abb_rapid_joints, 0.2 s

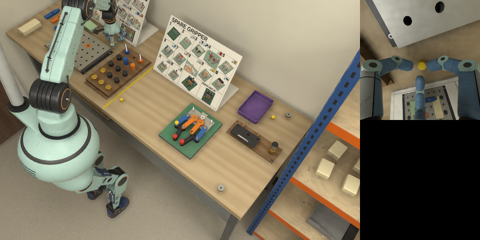R joints -28 56 70 -5 48 -8, 531 298 14, -1 -1 -100, 77 64 -1, 27, tips 0 -22 133, 19 11 132, -19 11 132. Torso joints 287. Base. Camera -306 -857 1322, 43 35 -83, 64 -77 0
MoveAbsJ [-28.3,56.1,69.8,-4.9,48.4,-8.2], vmax, fine, tool0;
g_MoveTo 27.3;
Set_thumb [0.0,-21.5,132.7];
Set_index [18.7,10.6,132.4];
Set_middle [-18.9,11.1,132.2];
Set_torso [286.6];
Set_base [0.0,0.0,0.0];

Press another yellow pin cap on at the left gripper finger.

MoveAbsJ [-28.3,58.2,68.3,-4.9,47.7,-8.0], vmax, fine, tool0;
Set_index [19.1,10.5,131.7];
Set_middle [-19.6,11.3,131.5];
